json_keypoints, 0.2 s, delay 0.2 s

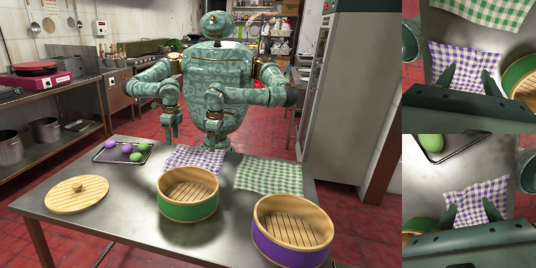R 504 -90 109, -1 1 -100, -100 1 1, 60. L 502 94 106, -1 1 -100, 100 0 -1, 60. Base. Camera 1354 280 554, -87 -25 -42, -28 96 1
{"right": {"points": [504.5, -90.7, 229.0, 543.7, -90.5, 108.8, 463.7, -89.5, 109.3]}, "left": {"points": [503.4, 93.6, 225.7, 541.8, 94.0, 105.2, 462.0, 94.3, 106.2]}, "base": [0.0, 0.0, 0.000]}

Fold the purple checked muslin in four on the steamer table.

{"right": {"points": [499.4, -77.7, 206.3, 539.0, -80.1, 86.2, 459.2, -75.8, 86.4]}, "left": {"points": [504.0, 85.5, 175.7, 542.2, 84.9, 55.2, 462.5, 87.8, 56.3]}}
